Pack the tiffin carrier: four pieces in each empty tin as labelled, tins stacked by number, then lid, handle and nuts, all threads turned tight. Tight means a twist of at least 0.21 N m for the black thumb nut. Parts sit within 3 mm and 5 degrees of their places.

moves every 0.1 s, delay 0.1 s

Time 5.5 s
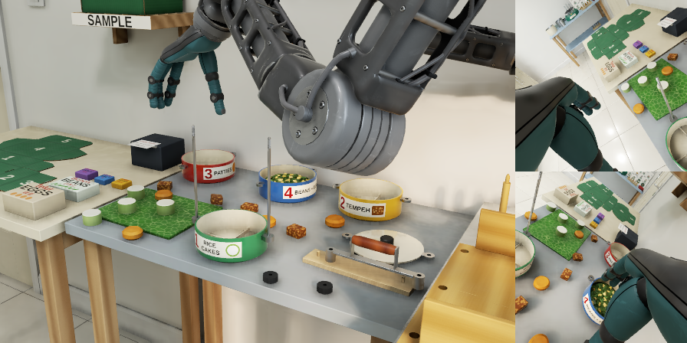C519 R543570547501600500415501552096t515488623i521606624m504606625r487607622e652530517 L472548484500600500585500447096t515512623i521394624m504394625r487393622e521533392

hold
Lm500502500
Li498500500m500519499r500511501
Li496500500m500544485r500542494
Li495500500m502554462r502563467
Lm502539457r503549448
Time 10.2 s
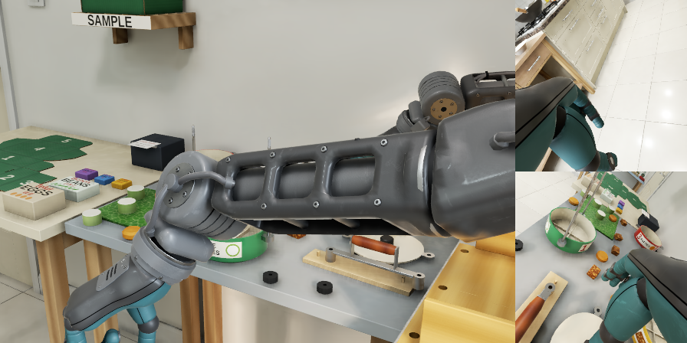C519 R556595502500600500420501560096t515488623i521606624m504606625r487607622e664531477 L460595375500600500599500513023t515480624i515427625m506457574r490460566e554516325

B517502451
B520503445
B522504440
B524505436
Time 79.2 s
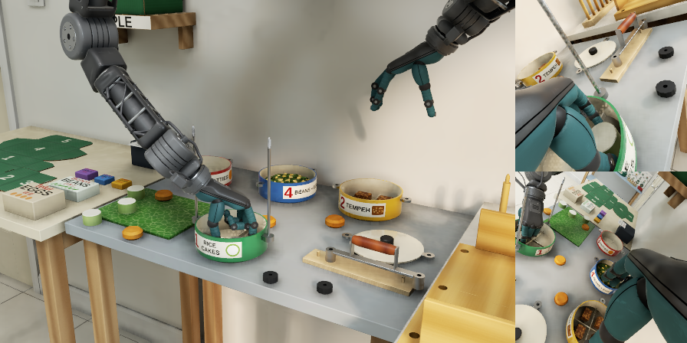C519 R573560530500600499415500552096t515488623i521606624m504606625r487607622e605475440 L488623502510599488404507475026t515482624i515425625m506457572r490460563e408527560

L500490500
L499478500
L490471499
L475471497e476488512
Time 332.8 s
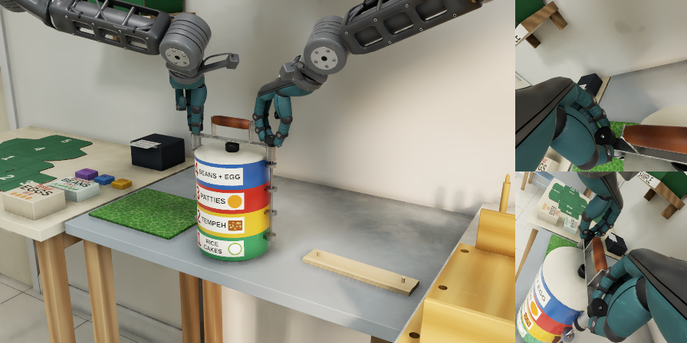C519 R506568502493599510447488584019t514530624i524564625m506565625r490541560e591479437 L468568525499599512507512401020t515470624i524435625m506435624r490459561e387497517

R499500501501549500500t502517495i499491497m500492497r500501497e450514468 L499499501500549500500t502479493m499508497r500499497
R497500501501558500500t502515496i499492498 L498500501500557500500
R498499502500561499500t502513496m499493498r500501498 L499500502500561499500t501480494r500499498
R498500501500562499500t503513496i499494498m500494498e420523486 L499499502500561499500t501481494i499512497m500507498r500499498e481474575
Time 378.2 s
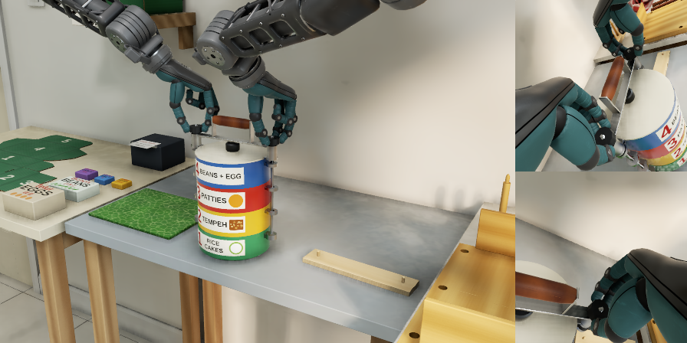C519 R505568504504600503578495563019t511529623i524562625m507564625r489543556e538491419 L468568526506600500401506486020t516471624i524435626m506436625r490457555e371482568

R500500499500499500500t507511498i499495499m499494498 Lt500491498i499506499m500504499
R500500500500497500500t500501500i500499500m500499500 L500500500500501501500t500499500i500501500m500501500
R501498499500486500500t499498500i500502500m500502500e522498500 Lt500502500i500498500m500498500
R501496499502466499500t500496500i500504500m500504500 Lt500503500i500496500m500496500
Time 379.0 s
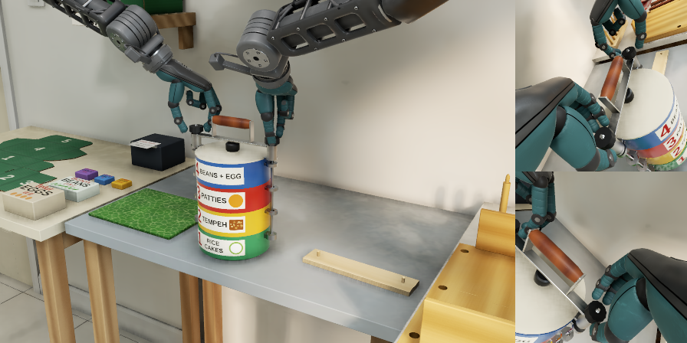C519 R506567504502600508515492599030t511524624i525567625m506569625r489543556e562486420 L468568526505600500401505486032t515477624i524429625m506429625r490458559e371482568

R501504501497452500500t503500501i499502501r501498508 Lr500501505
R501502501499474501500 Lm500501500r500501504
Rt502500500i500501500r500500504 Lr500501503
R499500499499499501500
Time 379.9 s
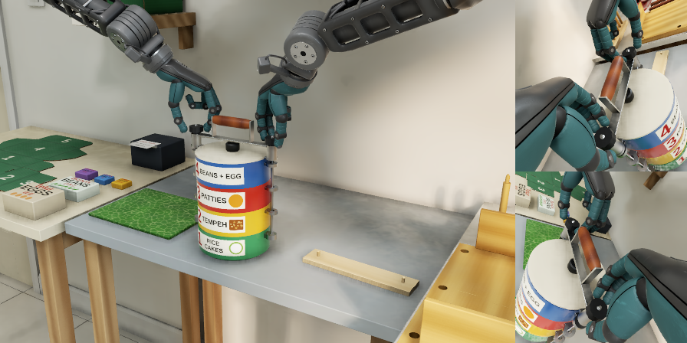C519 R506568504498600504463496593031t515524624i524570625m506570625r490541566e583482431 L468568526505600500401505486032t515477624i524430625m506430625r490460566e371482568

L500500500500492499500
L500497499501477498500
R499501500 L500494498502462497500e498513461
R499501499500499500500 L500494497502453497500e503518451
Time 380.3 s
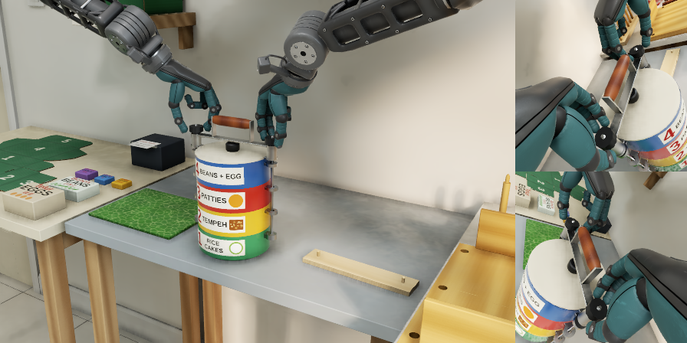C519 R506568504498600504463496593031t515524624i524570625m506570625r490541566e583482431 L468568526506600501404506472032t515477624i524430625m506430625r490460566e371483564

R500500500 L501496499502451497500e509520446
L501498499501451499500e515520443
L501502499499452501500
L501505500497452502500
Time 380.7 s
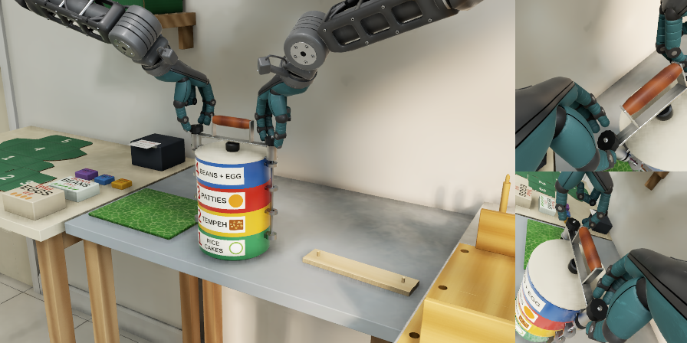C519 R506568504498600504462496592031t515524624i524570625m506570625r490541566e583482431 L468566526507600507443510418031t515477624i524430625m506430625r490460566e374491543

L501507500496455502500
L500505500498471501500
L500502500500488501500
L499500501
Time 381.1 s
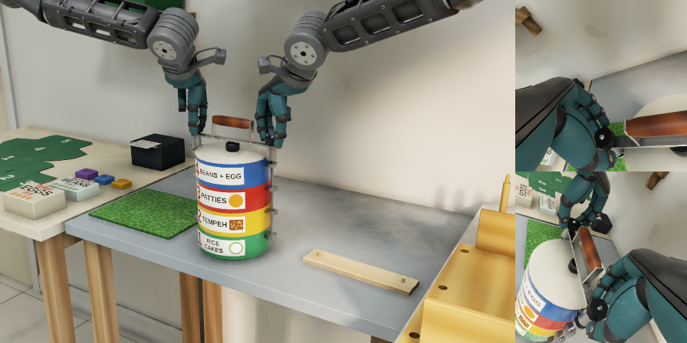C519 R506568503498600504462496592031t515524624i524570625m506570625r490541566e583482431 L468568525501600505498505400031t515477624i524430625m506430625r490460566e383496523

hold
Rt500505500i500495500m500495500 Lt500496500i500505500m500505500
hold
Ri500495500m500495500 Lt500496500i500506500m500505500
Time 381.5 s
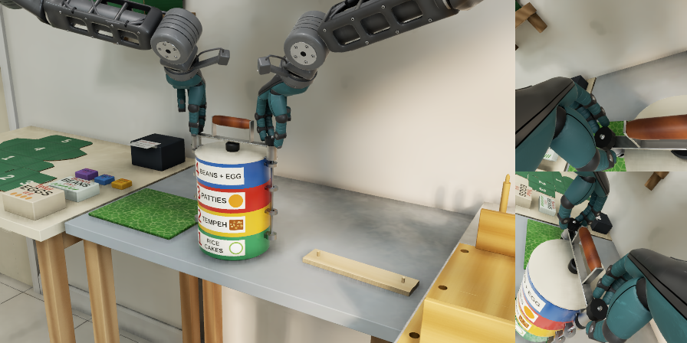C519 R506568504498600504462496592029t515525624i524569625m506569625r490541566e583482431 L468568526500600505500505400029t515476624i524431626m506431625r490460566e383496523

Rt500499500i500498500m500499500 Lt500496500i500501500m500504500
Rt501514496i499493498m500494497r500500499 Lt500501500i500501500m500501500
Rt503529489i498487495m499487494r500500497 Lt501486496i499508497m499507497r500500499
Rt504537483i497482493m499483492 Lt503473490i498515495m499513494r500500497
Rt504535484r500500497 Lt504466486i497519493m499516492
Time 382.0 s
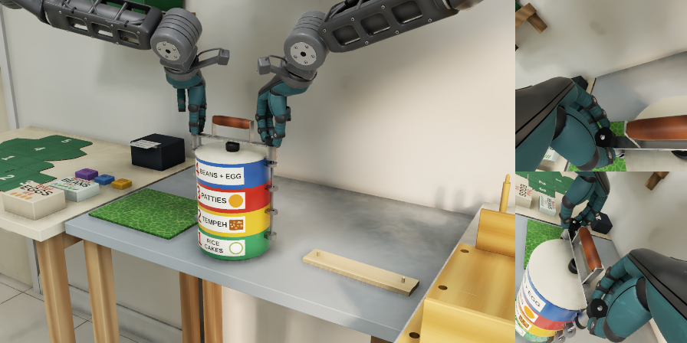C519 R506568504498600504462496592020t515529624i524564625m506564624r490541565e583482431 L468568526500600505500505400022t515472624i524435626m506436625r490460566e383496523

Rt504535484i497481493r500500497 L500500500500503500500t504468487i497518494r500500497
Rt504533485i498482493 L500500500500516500500m500516493r500500497
Rt503531487i498483494m500485494r500500497 L500499501500530500500t505471488i497517494m500515493e481494536
Rt503528489i498485495m500487495 L500499501500538499500t503474490i497516495m500514495r500500497
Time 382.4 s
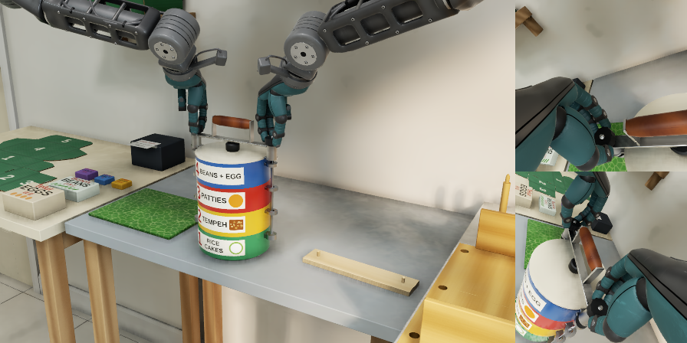C519 R506568503498600504462496592018t515530623i524564625m506564624r490541561e583482431 L468568525500600505491505401018t515470624i524436625m506437625r490460562e382496525

Rt503526490i498486496m500488495r500501497 L501500501499540499500t499476491i498515495m500511495
Rt502524491i498488496m499489495 L501500500499540500500t496478493i498514496m500508497r500499497
Rt502522492i498489496m499490496r500501498 L501499499500540500500t494480493i498513496m500506497
Rt501520494i498490497m499492497r500501498 L501500499500541499500t493482494i498512496r500499498
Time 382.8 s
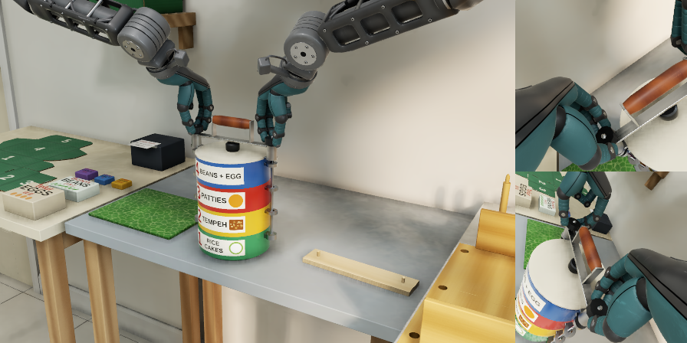C519 R506568504498600504462496592019t515530624i524564625m506563624r490542557e583482431 L468568526503600504435505424018t520470624i524435626m506439625r490459558e372489548

Rt501519494m500492497 L501500499500541499500t493484495i499511497m500505498r500499499e494484547
Rt501520493r500501499 L501500500499540500500t492485495r500499499
L501500499499537500500r500498499
Rt502522493 L500499499500525500500t491484495
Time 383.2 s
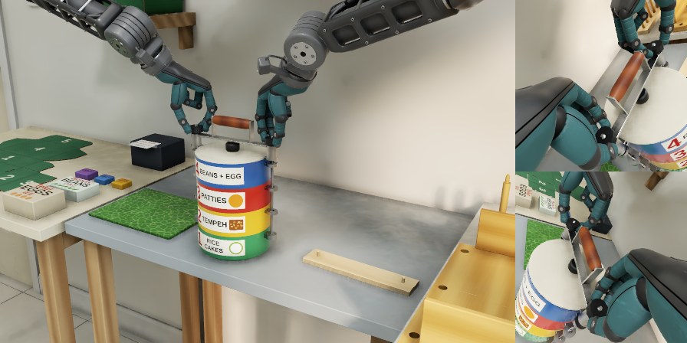C519 R506568504498600504462496592019t515529624i524564625m506563625r490543556e583482431 L468568526505600502406505465018t520471624i524435626m505439625r490458556e371485562

Li498512496
Rt502523492i498489496m500491496 Lt490483494m501505498
hold
Rt501517495i498492498m500493498 Lt494488496i499509497m501504498
Rt500506498i499497499m500498499 L500500499499498500500t497496499i500503499m500501499
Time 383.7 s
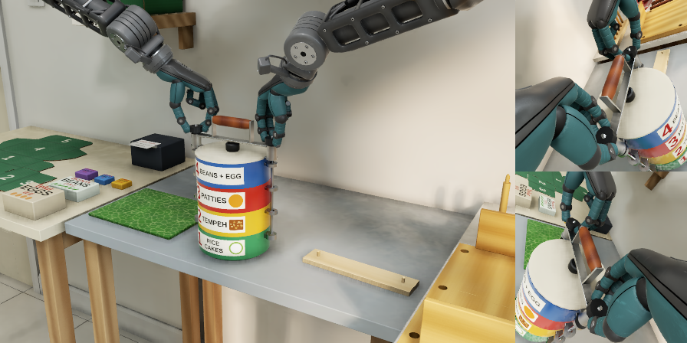C519 R506568504498600504462496592019t515529624i524564625m506563625r490543556e583482431 L468568526505600501401506486018t520471624i523435626m505439625r490457556e371482568

Rt500499500i500501500m500501500 L500499498499492499500t500501500i500499500m500499500
Rt500497500i500503500m500503500 L500497498500477498500t499503500i500497500m500497500
Rt500496500i500505500m500505500 L500494497501462497500t499505500i500495500m500495500e498513461
L500493498502453497500i500496500e503518451
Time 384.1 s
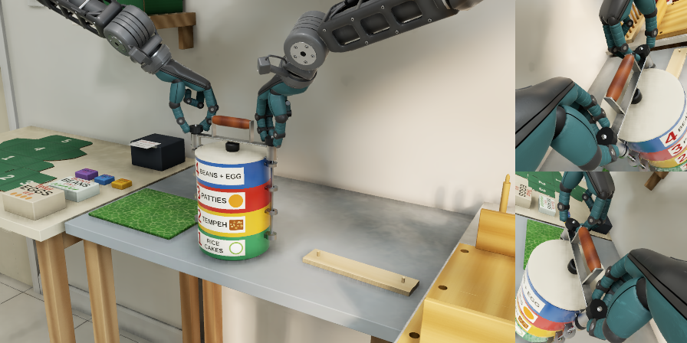C519 R506568504498600504462495592026t515526624i524567625m506567625r490543556e583482431 L468567525507600502409507458026t520474624i524431626m505435625r490457556e370485559

Rr500499502 L501495500503451498500t500501500e509520445
Rr500499505 L501499500501450499500t498500500m500497500r500502503e516520441
Rm500501500r500497506 L501502500500450501500t497500501r500501505
Rr500498506 L500505501498450502500t496501501i500501500m501498501r500501505
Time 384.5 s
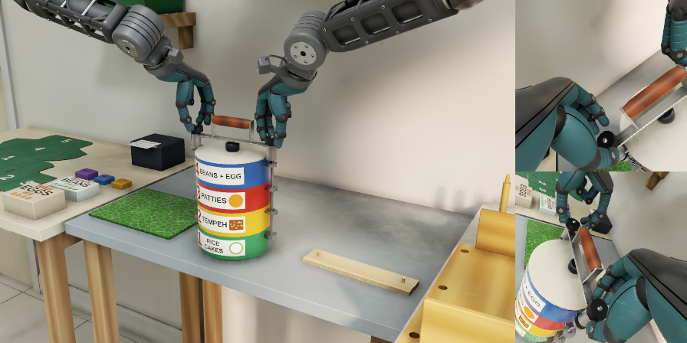C519 R506568504498600504462496592030t515524624i524570625m506569625r490542559e583482431 L468566525506600507449509414030t519476624i524429626m505432625r490458557e373491543

Rr500499505 L500506501497453502500t497501500r500501506
Rr500500504 L499505500498469501500r500501505
Lr500501504
R499500500
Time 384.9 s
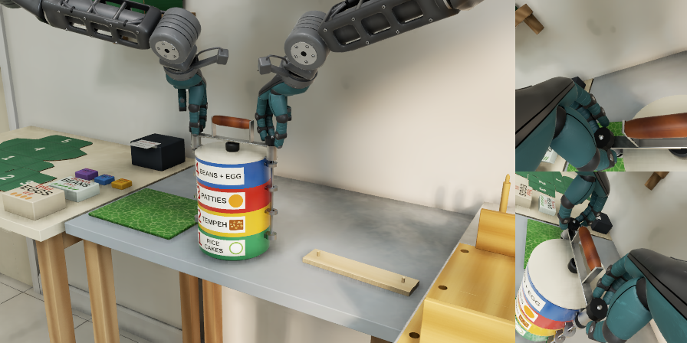C519 R506568503498600504462496592031t515524624i524570625m506570625r490540565e583482431 L468568525501600504499504400031t515477624i524430626m506430626r490459564e383496523

Lm500499500
hold
hold
R500488500t500491500i500510500m500509500 L500487501t500509500i500491500m500491500
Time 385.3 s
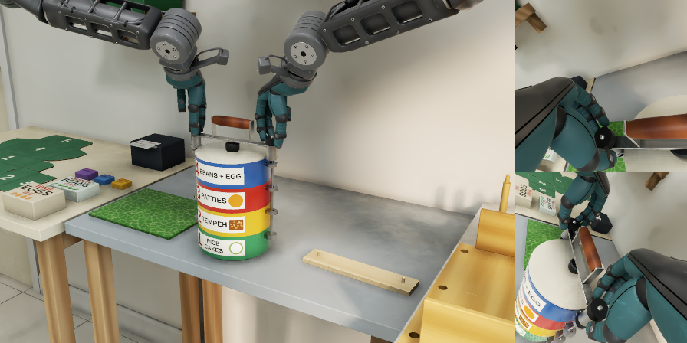C519 R506568503498600504462495592031t515524624i524570625m506570625r490540566e583482431 L468568525500600505499505400032t515477624i524430626m506430626r490459566e383496522

R503477498 L497474502e492495504
R517477487i500507500 L484467509
R532485476 L469467517
R541490472 L461467521
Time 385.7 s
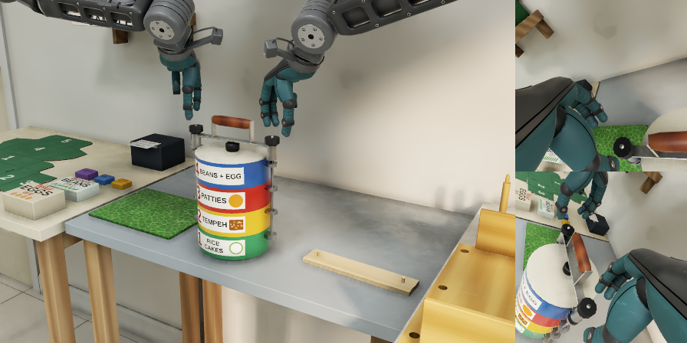C519 R510561500498600504462496592048t515515624i524579625m506579625r490540566e587476429 L464558528500600505499505400049t515485624i524421626m506421626r490459566e379493524

R541493475 L462470521
R534496484 L471477517
R523499493 L481486512
R512500498 L491493506
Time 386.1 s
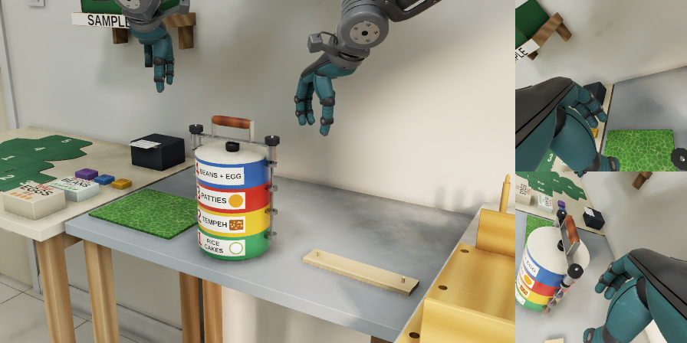C519 R526558491498600504462495592049t515515624i524579625m506579625r490540566e598457429 L450547536501600505499505400049t515486624i524421626m506421626r490459566e365480535

hold
hold
hold
hold
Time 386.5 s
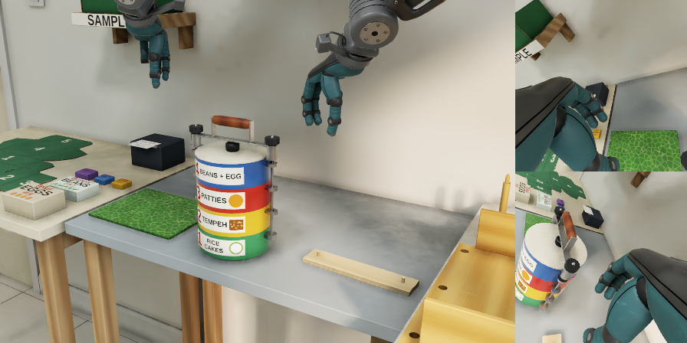C519 R528558491498600504462496592049t515515624i524579625m506579625r490540566e599455429 L449546537500600505499505400049t515486624i524421626m506421626r490459566e363478537

hold
hold
hold
hold
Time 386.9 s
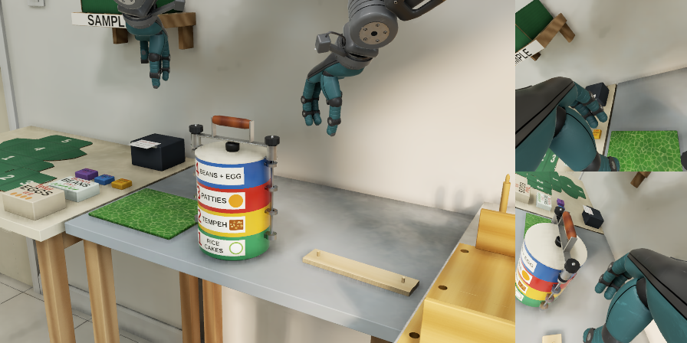C519 R527558491498600504462496592049t515515624i524579625m506579625r490540566e599455429 L449546537500600505499505400049t515486624i524421626m506421626r490459566e364478537

hold
hold
hold
hold
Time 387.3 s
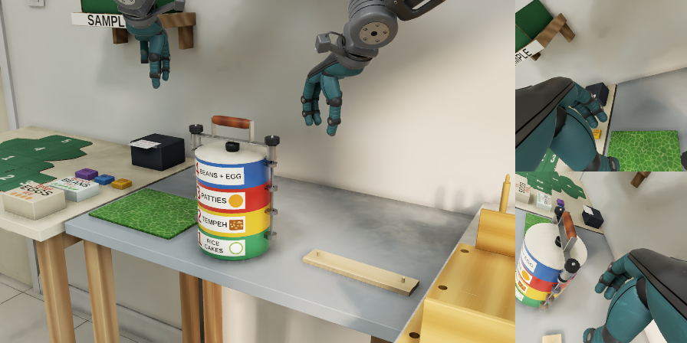C519 R527558491498600504462496592049t515515624i524579625m506579625r490540566e599455429 L449546537500600505499505400049t515486624i524421626m506421626r490459566e364478537

done
